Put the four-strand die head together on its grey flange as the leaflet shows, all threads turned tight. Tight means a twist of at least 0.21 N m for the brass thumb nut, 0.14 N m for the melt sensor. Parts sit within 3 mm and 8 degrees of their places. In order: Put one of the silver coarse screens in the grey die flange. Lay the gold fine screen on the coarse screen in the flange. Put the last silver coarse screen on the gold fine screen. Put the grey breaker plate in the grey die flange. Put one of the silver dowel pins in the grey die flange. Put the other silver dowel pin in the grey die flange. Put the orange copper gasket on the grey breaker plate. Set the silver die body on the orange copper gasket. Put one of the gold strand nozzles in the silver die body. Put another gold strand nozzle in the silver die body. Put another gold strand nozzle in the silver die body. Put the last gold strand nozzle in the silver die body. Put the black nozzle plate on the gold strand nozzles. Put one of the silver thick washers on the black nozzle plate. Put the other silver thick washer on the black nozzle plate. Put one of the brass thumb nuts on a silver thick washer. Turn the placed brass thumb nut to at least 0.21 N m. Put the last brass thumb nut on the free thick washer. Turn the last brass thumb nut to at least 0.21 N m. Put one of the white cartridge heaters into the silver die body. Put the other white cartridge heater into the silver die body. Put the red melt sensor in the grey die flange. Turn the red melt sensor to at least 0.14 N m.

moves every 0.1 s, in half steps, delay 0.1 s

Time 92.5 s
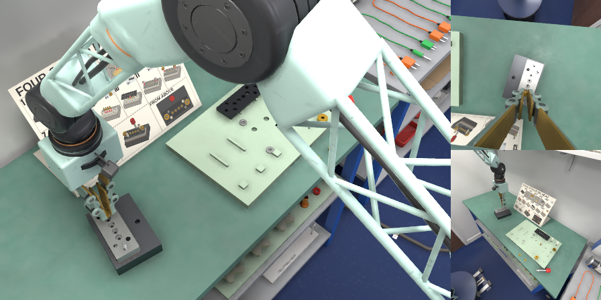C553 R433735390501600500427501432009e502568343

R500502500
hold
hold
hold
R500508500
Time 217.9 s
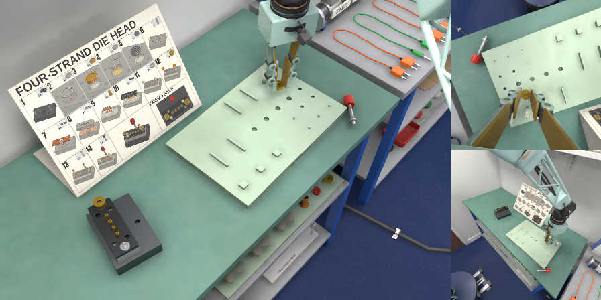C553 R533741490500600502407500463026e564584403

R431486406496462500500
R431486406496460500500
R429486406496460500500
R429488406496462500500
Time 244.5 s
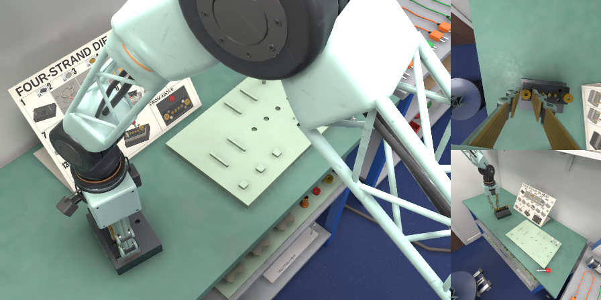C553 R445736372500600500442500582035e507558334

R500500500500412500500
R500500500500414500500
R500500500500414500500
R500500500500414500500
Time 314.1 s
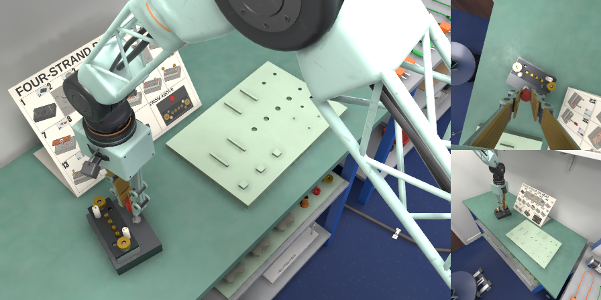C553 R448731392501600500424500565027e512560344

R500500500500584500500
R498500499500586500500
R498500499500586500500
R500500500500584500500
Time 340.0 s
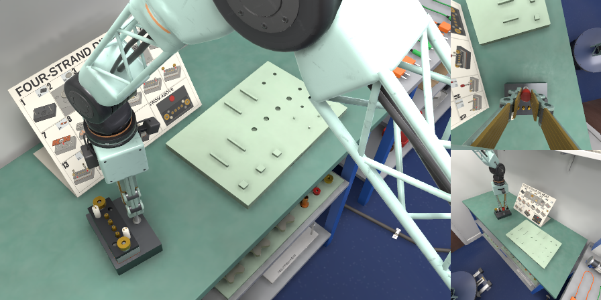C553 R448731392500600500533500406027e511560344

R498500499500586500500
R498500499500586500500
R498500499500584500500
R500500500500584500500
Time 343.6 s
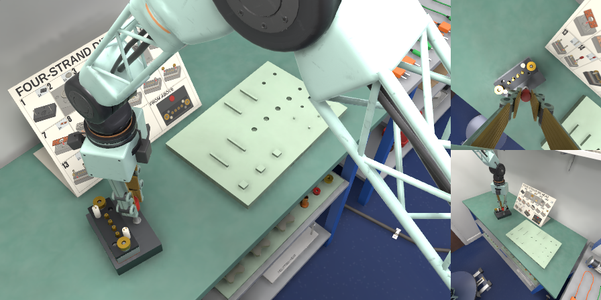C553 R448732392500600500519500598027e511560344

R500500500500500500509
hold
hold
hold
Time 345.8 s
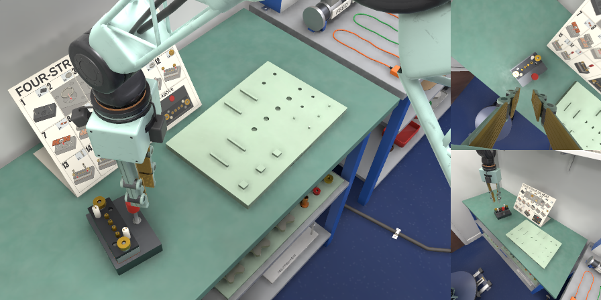C553 R458704383500600500519500598036e528540331

hold
hold
hold
hold
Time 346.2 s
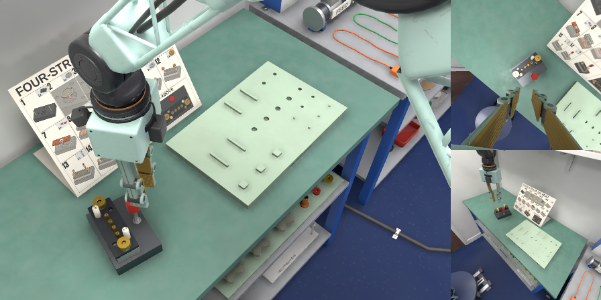C553 R458704383500600500519500598036e528540331

hold
hold
hold
hold
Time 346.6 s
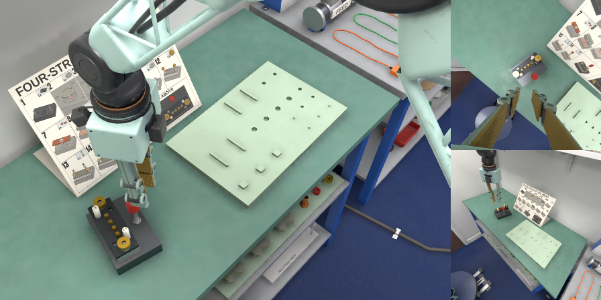C553 R458704383500600500519500598036e528540331

done
